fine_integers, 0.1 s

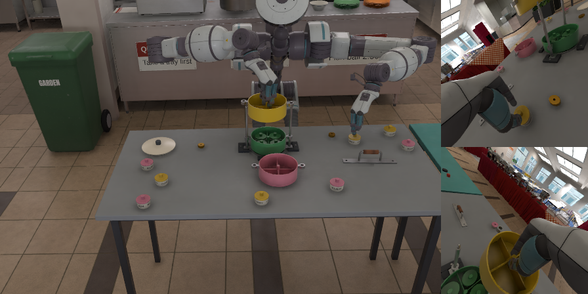R 738 -95 265, 5 2 -100, 87 49 5, 0, tips 21 43 153, 25 70 155, 9 55 79. L 616 297 69, 5 -2 -100, -87 50 -5, 11, tips 22 -36 153, 23 -80 155, 8 -54 93. Camera 2251 -185 1001, -85 -6 -53, -4 100 -4
73830,-9488,26491,15739,26797,688,0,2102,4309,15276,2487,6995,15491,876,5528,7894,61611,29716,6939,-15599,26935,-663,1099,2165,-3603,15278,2340,-8050,15469,833,-5434,9268

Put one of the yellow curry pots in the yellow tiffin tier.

69063,-8698,26891,14026,27901,746,0,2269,5269,14994,2635,5963,15150,876,5532,7887,61584,29695,6972,-15594,26926,-657,1122,2177,-3579,15282,2333,-8038,15464,833,-5420,9290
